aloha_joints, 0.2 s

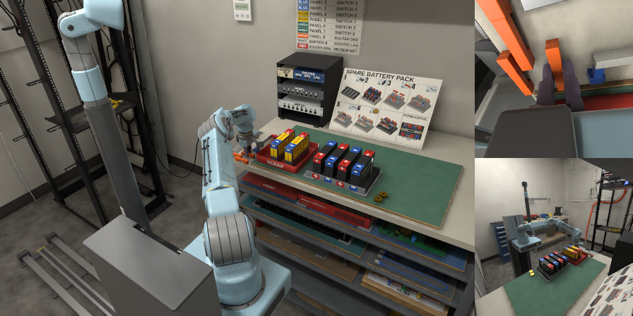R joints -47 73 -39 48 17 81 -98, 645 381 16, 0 0 -100, 100 0 0, 11. Torso joints 580. Base. Camera -372 -425 836, 64 55 -54, 60 -79 -9
[-0.812, 1.282, -0.689, 0.843, 0.303, 1.421, -1.702, 0.15, 0.580, 0.000, 0.000, 0.000]

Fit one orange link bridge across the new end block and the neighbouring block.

[-0.812, 1.257, -0.690, 0.846, 0.280, 1.447, -1.709, 0.00, 0.581, 0.000, 0.000, 0.000]
